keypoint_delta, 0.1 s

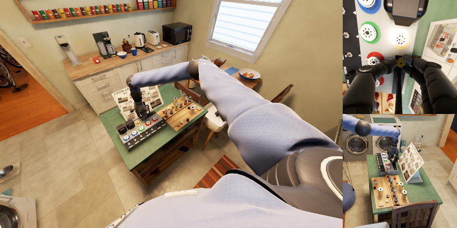R -247 789 641, -1 100 0, -69 0 73, 11, tips 0 -18 176, 15 16 178, -15 16 177. Base. Head -17 49. Camera 1717, 1 76 65, 100 -1 0

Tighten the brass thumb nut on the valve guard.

R499499500484501503514501496t500512495i500489496m500491497 B500500500
